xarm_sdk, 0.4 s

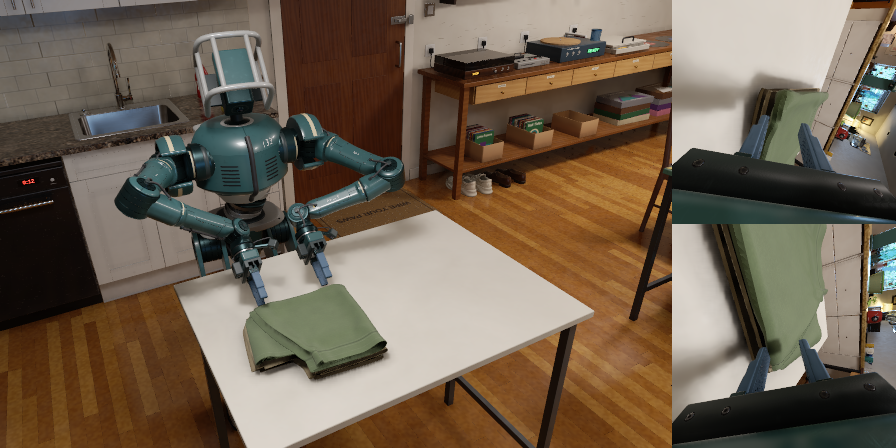R 458 -100 875, 82 3 -58, 58 2 82, 42. L 452 90 876, 83 1 -56, 56 1 83, 42. Base. Camera 1616 -401 1722, -80 36 -47, 43 90 -3
right.set_servo_cartesian([457.6, -99.8, 875.2, 125.3, -0.1, 92.1])
right.set_gripper_position(324)
left.set_servo_cartesian([451.7, 89.9, 876.2, 124.4, 0.0, 90.8])
left.set_gripper_position(324)
base.move(0.0, 0.0, 0.0)

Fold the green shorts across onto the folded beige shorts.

right.set_servo_cartesian([427.1, -109.8, 898.7, 128.5, 0.1, 92.1])
right.set_gripper_position(406)
left.set_servo_cartesian([419.3, 98.5, 898.8, 127.4, 0.0, 91.3])
left.set_gripper_position(406)
base.move(0.0, 0.1, 0.0)
